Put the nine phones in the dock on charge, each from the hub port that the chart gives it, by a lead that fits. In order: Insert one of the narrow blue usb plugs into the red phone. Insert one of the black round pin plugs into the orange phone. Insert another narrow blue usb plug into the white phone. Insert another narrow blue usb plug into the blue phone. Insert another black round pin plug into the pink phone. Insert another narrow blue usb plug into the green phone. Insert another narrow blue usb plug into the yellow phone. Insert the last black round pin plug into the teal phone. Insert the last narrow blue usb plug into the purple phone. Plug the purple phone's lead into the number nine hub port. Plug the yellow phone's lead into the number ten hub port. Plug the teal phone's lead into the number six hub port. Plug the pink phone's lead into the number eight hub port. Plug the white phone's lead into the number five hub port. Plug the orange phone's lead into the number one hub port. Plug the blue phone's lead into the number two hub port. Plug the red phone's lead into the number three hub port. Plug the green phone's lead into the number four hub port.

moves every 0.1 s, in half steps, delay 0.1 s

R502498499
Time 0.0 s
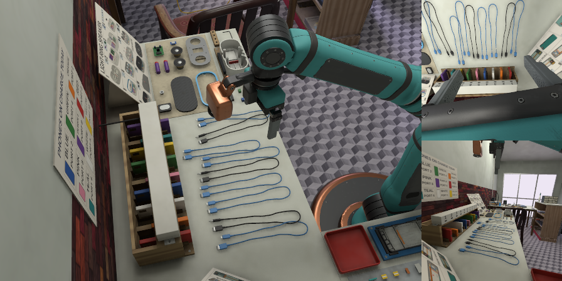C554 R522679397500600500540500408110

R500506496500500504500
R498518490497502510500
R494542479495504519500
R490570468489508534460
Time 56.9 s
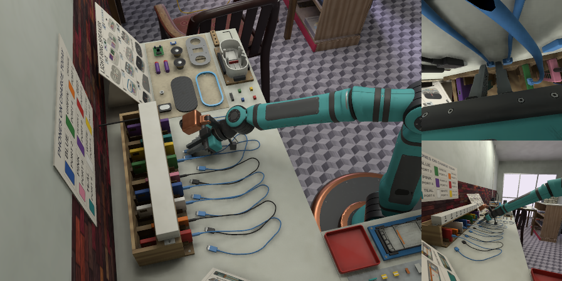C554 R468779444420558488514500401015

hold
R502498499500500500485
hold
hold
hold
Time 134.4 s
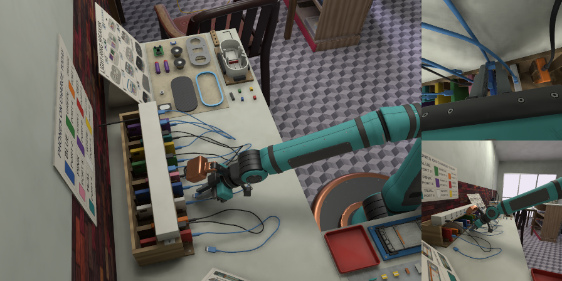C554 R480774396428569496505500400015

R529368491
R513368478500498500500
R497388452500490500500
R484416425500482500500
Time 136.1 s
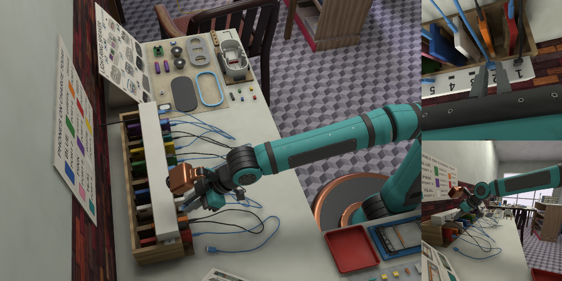C554 R472747371430569484523500403015

R490498497500502500500
R488498496
R485498495
R485496495
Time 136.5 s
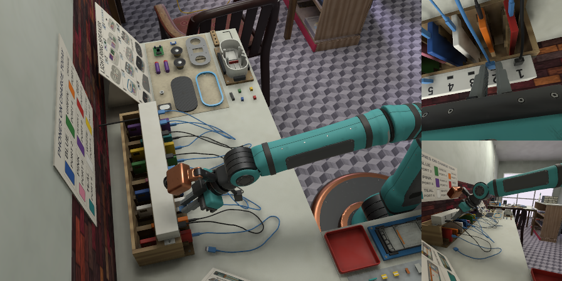C554 R470747371430569484522500402015

R483496496
R481496496
R481498496
R481498496
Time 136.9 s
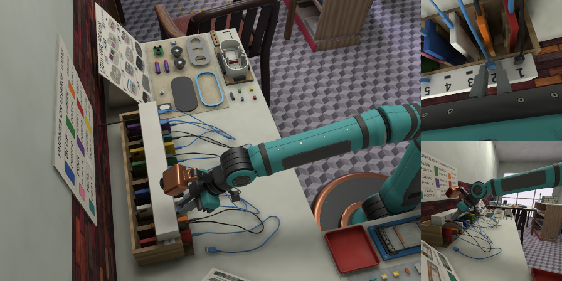C554 R468747370431570484522500402015

hold
hold
R496498500501500502500
R500498500500500500510
R502498499500500500509
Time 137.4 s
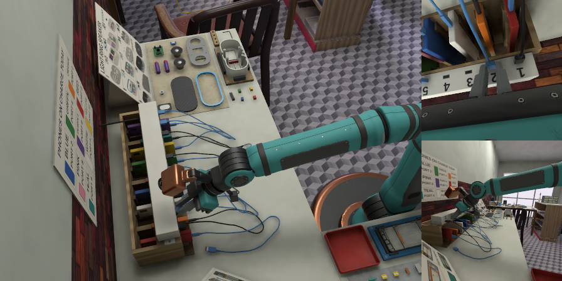C554 R467747370431571484522500402015

hold
hold
hold
R507490502
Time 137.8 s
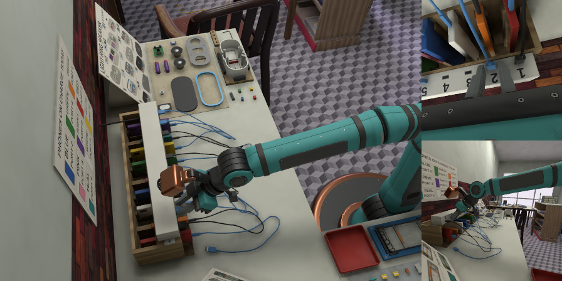C554 R467747370431571484522500402024

R513482501499502503500
R532470494500504504500
R554464484500508504500
R577466462501518502500
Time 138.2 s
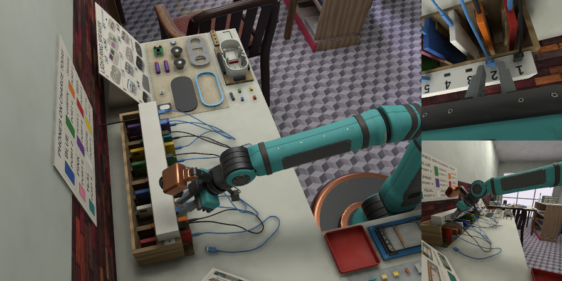C554 R469745370430570485521500402024

R594476443500528500500
R598492426500540500500
R594506421500546500500
R578528429500544500500
